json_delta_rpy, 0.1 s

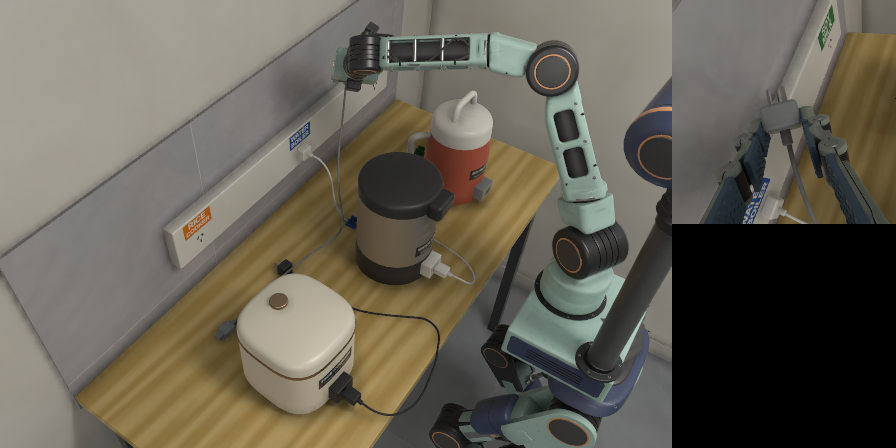R 689 -112 366, 51 -53 -68, -81 -56 -17, 32. Base. Camera -47 1001 1273, 39 -57 -73, -82 -57 1

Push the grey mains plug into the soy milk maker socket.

{"arm": {"grip": 0.01}, "base": {"forward": -0.1, "left": -12.4, "turn_left": 0.0}}
